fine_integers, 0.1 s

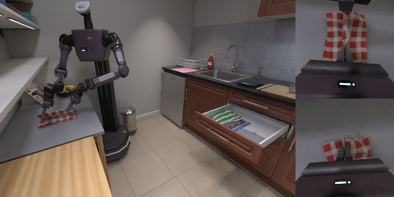R 552 -218 844, 26 -37 -89, -81 -58 0, 4. L 449 -87 843, 39 -54 -75, -81 -58 0, 4. Base. Camera 1386 693 1356, -91 -12 -39, -13 99 -2
55234,-21795,84379,25475,-13081,6107,401,44914,-8691,84305,23732,-12142,8985,434,0,0,0

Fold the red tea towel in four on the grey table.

56083,-21139,83042,25561,-13047,6024,595,45791,-8070,83018,23797,-12180,8895,203,4,6,1
